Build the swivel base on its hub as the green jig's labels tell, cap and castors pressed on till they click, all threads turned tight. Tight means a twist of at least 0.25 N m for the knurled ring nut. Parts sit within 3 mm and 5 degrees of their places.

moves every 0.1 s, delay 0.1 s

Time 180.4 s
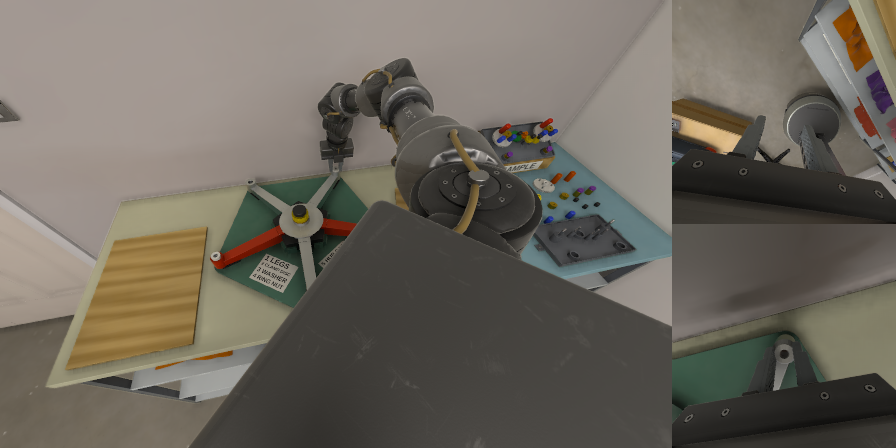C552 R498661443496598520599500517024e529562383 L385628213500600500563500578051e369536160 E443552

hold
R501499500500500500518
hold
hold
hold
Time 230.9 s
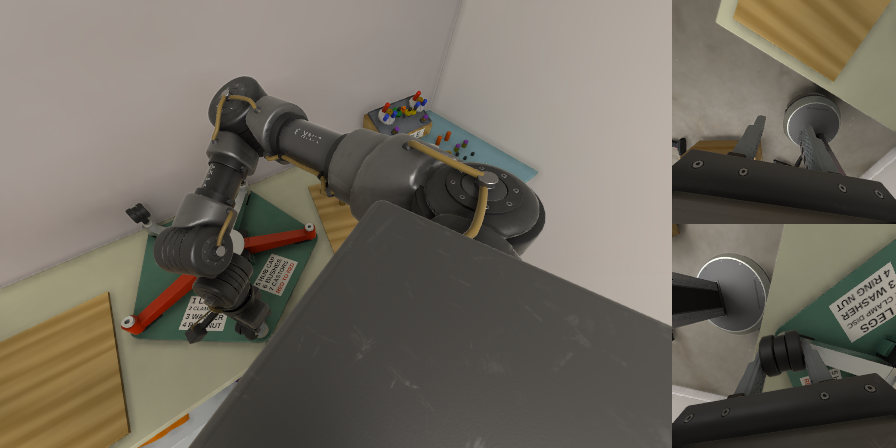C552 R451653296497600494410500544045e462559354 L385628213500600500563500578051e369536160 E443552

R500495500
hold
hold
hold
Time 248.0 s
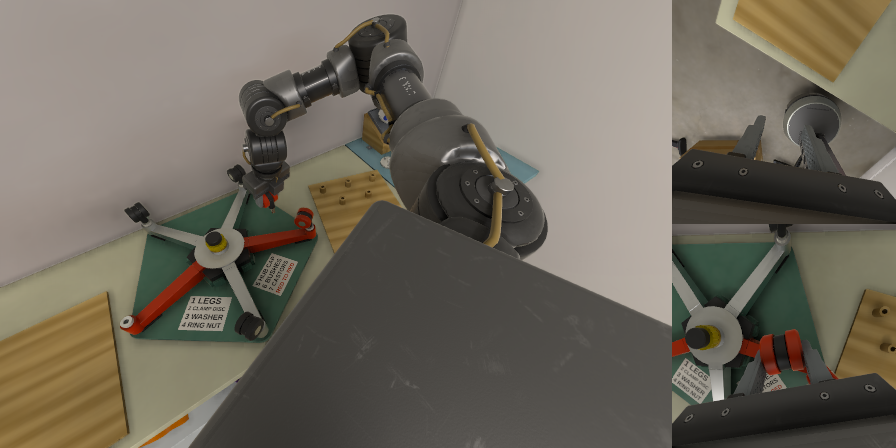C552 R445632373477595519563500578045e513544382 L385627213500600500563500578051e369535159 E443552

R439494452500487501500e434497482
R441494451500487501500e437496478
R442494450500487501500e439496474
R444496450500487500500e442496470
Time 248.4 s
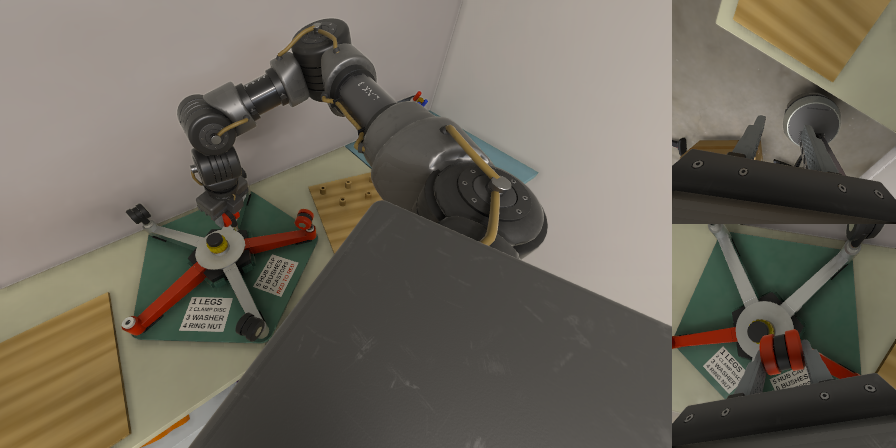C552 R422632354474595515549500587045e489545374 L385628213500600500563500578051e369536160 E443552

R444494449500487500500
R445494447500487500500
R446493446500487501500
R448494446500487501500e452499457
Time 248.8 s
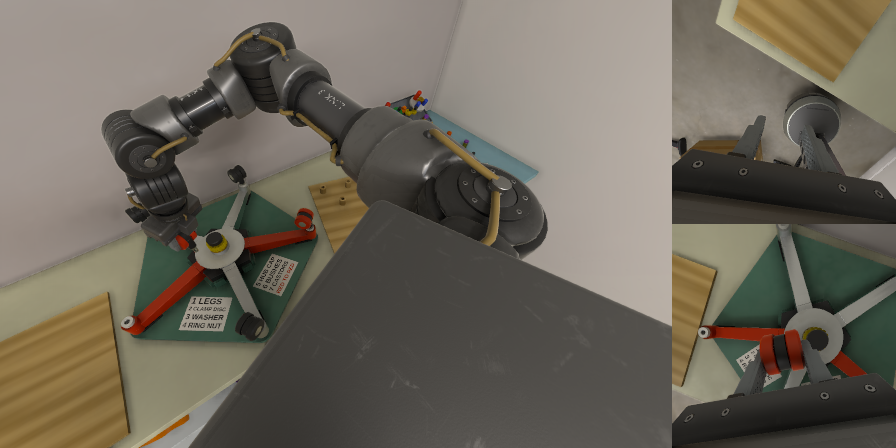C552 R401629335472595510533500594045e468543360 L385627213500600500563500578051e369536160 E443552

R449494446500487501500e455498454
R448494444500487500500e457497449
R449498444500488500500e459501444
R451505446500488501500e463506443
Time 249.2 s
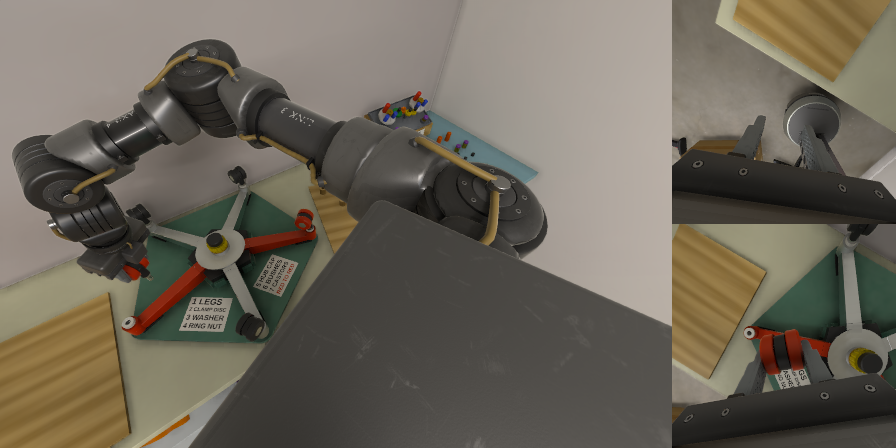C552 R382628314471595505517500599045e451543341 L385628213500600500563500578051e369536160 E443552

R460522455500490501500
R471537468500492501500
R485540484
R494531495
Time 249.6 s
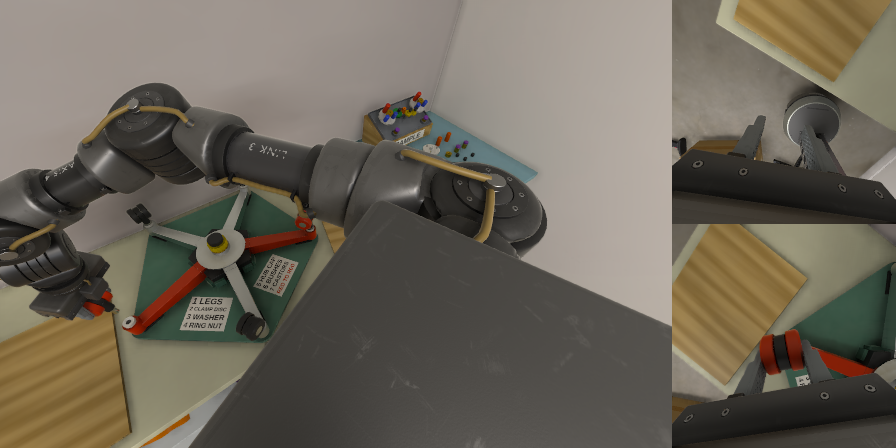C552 R370639300470595502506500600045e443552324 L385628213500600500563500578051e369536160 E443552

R500517501
hold
R501502500
hold
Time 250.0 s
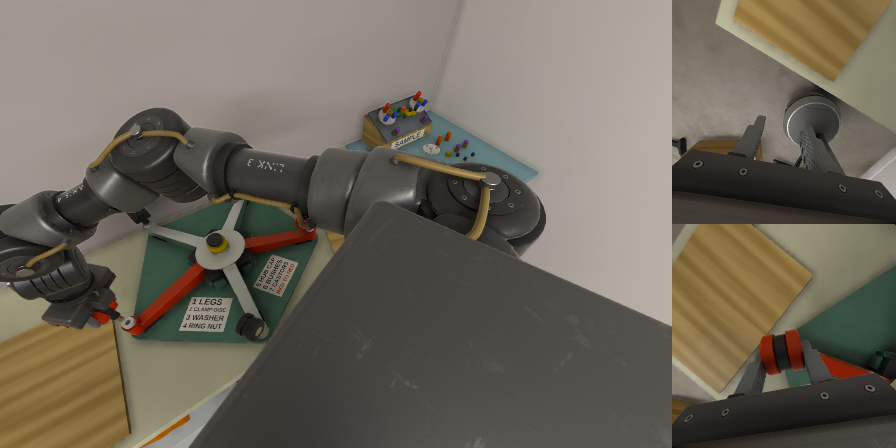C552 R369644300469595502506500600045e442556323 L385628213500600500563500578051e369536160 E443552

hold
hold
hold
R501499501
R501500500
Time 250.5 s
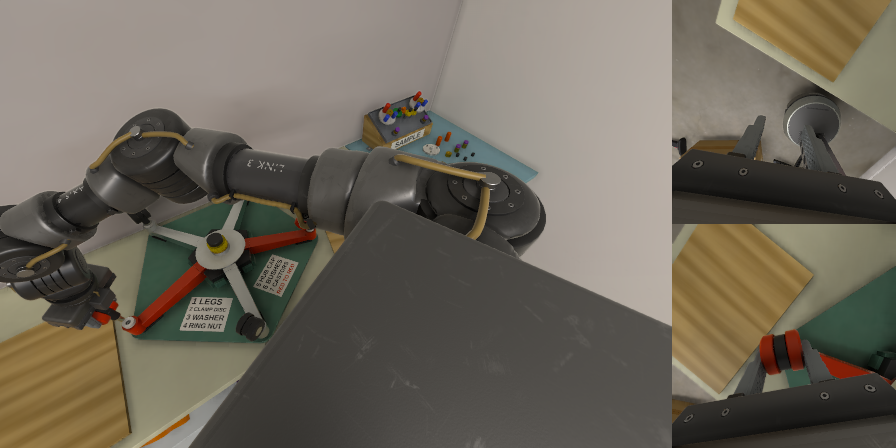C552 R370644300469595502506500600045e442556323 L385628213500600500563500578051e369536160 E443552

R502506500
R502513500
R502516501
R501514500
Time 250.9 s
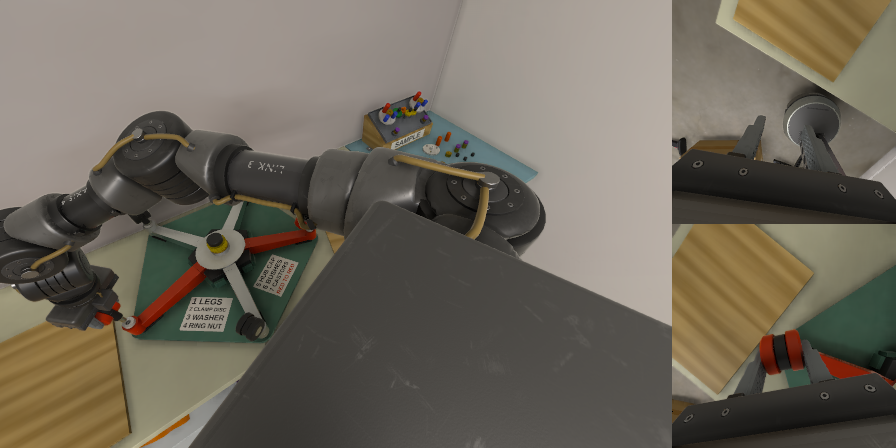C552 R370647300469595502506500600045e443558323 L385628213500600500563500578051e369536160 E443552

R501512500
R501512500
R501512500
R501512500
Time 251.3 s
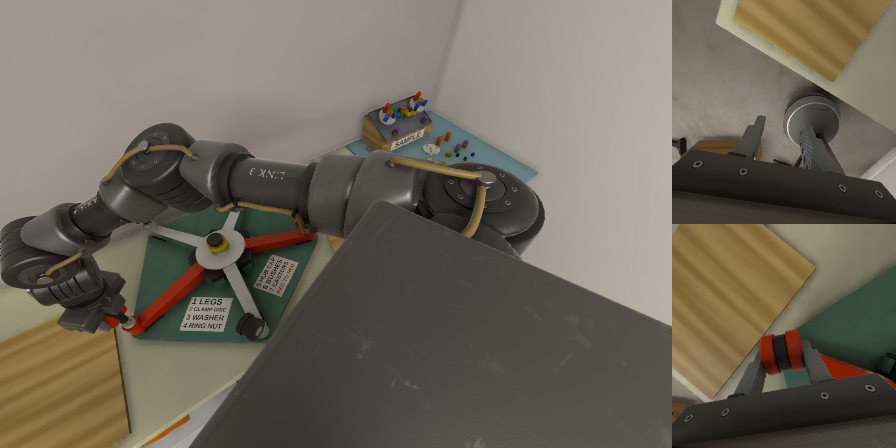C552 R370652300469595502507500600045e443562322 L385628213500600500563500578051e369536160 E443552

R500507500
R501504501500500499500
hold
hold
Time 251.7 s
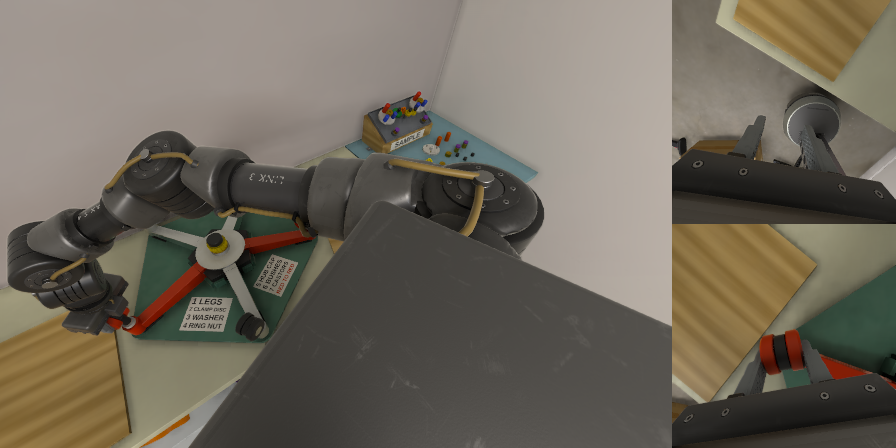C552 R370653300470595502506500600045e442563322 L385628213500600500563500578051e368537160 E443552

R501509501
R501514501
R501518501
R501522501
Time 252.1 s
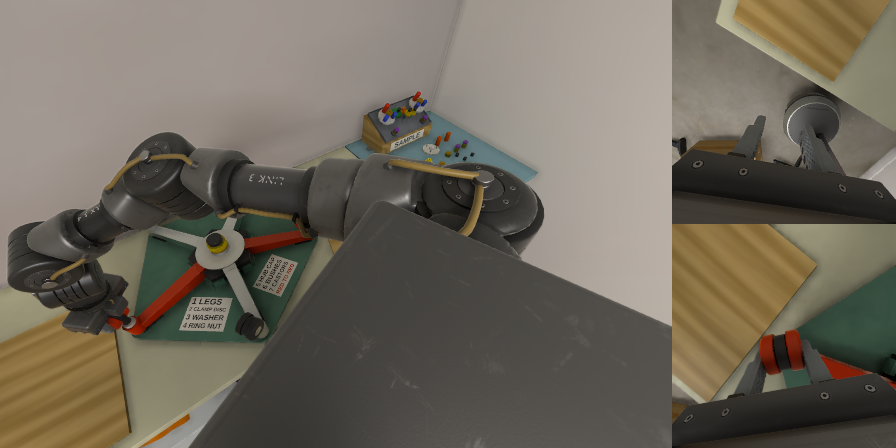C552 R369654300469595502506500600045e441564321 L384628213499600500563500578051e368537160 E443552

R501522501
R501521501
R501514501e501504499
R501507501e501498501
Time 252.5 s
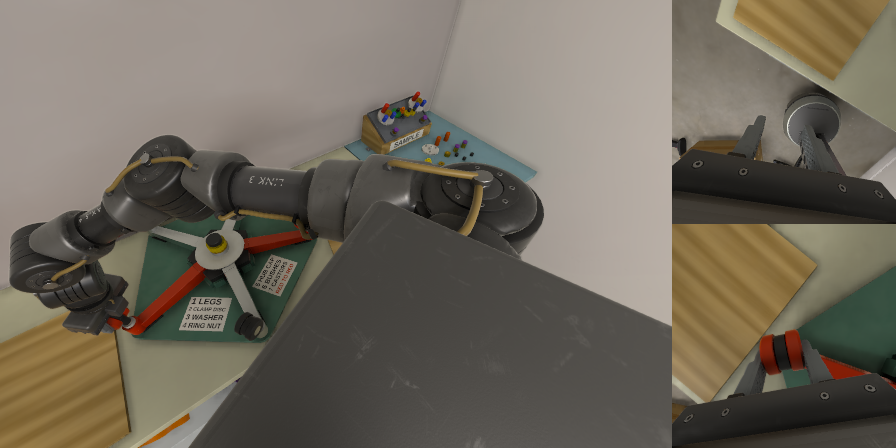C552 R368654300469595502506500600045e441564322 L384628213499600500563500578051e367537161 E443552

R501501501
R500496502
R500495502
hold
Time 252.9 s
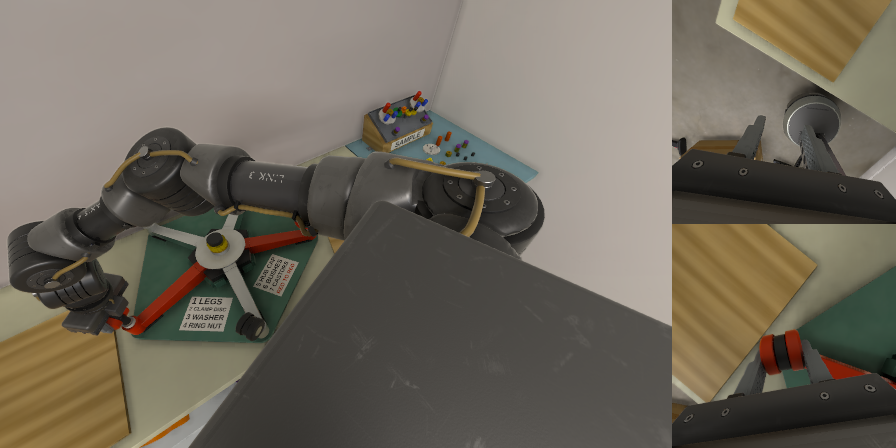C552 R370653300469595502507500600045e443562322 L385628213500600500563500578051e369536160 E443552

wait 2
R501497501
R501499501500499499517
R501500501
hold
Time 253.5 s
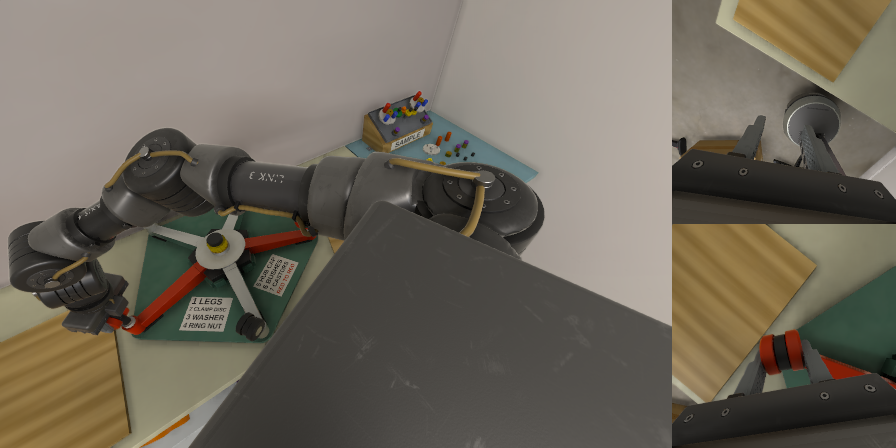C552 R370653300469595502507500600055e443562322 L385628213500600500563500578051e369536160 E443552

hold
R500498500500500499500
R500484500
R502467499
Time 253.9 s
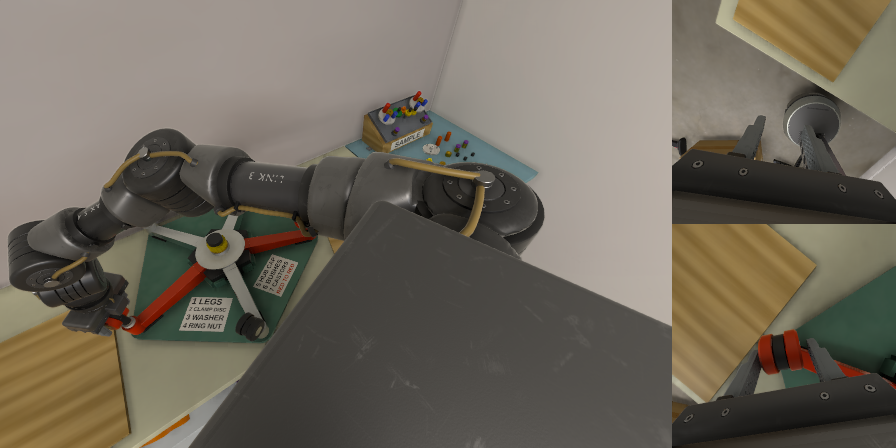C552 R370653300470595502506500600062e443561322 L385628213500600500563500578051e369536160 E443552

R511452494e504465516
R522446488e506460519 Le500502500
R528454485e508466519
R528468485e508477516
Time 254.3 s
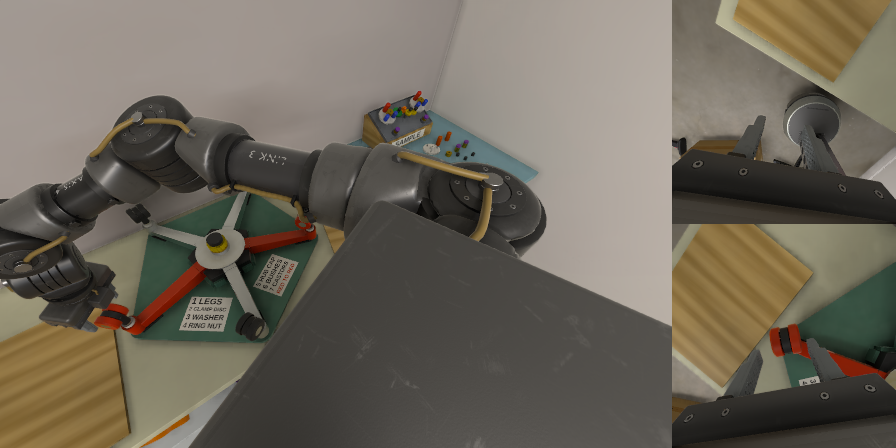C552 R375635297469595502506500600062e445548329 L385628213500600500563500578051e369537160 E443552

R519486490
R508495496
hold
hold
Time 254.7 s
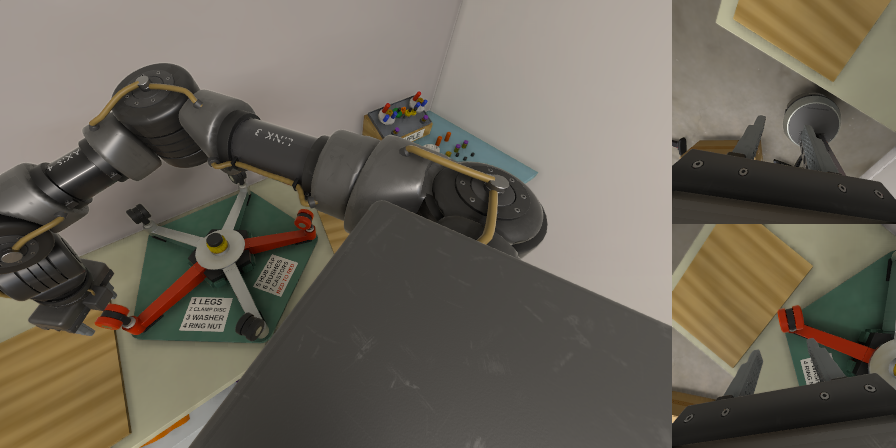C552 R381630294469595502506500600062e446545331 L385628213500600500563500578051e369537160 E443552

hold
hold
R501500500
R501501500
R501501500
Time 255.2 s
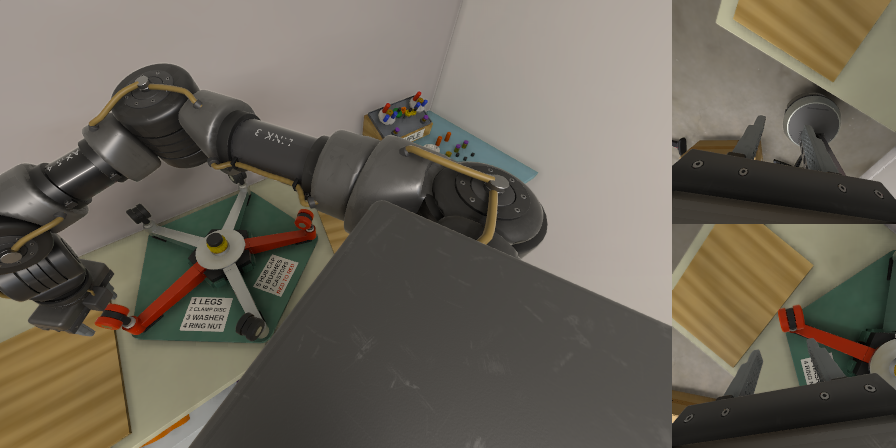C552 R381630294470595502506500600062e446545331 L385628213500600500563500578051e369537160 E443552

hold
hold
hold
hold
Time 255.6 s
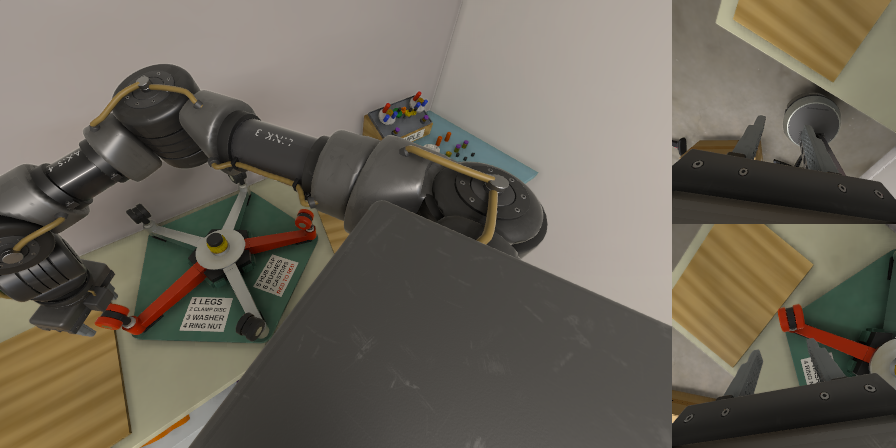C552 R381630294470595502506500600062e446546331 L385628213500600500563500578051e369537160 E443552

hold
hold
hold
hold
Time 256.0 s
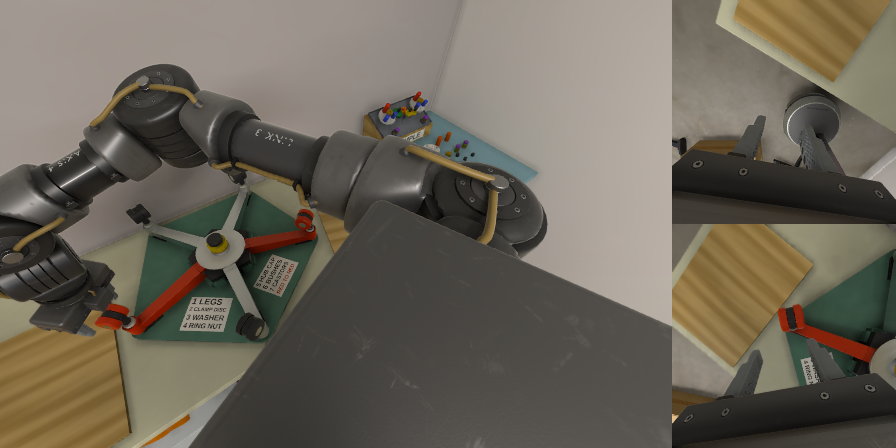C552 R381630294470595502506500600062e446546331 L385628213500600500563500578051e369537160 E443552

hold
hold
hold
hold
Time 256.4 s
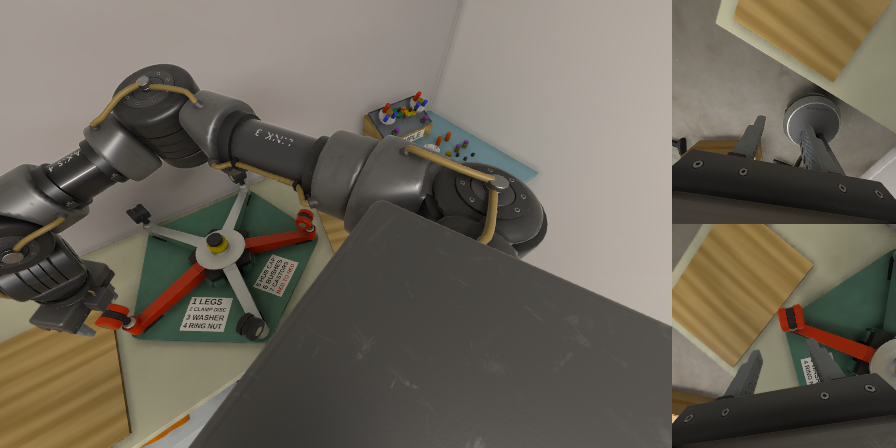C552 R381630294470595502506500600062e446546331 L385628213500600500563500578051e369537160 E443552

done
